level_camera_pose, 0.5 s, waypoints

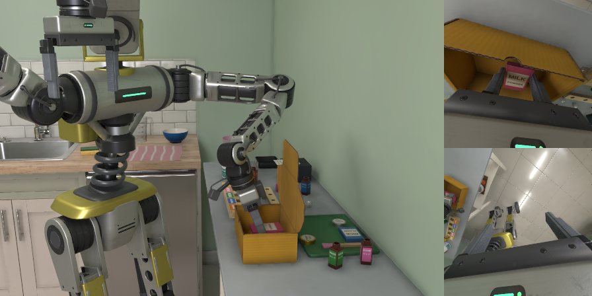R -244 90 795, 0 100 0, -63 0 -77, 110. L 96 488 1096, 34 94 4, -10 0 99, 51. Base. Camera 1366, 0 25 97, 100 0 0
R439523449500600500437500423110 L524622524534594504490500599051 B500500500

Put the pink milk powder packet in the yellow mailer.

L525629523534594503493500600047
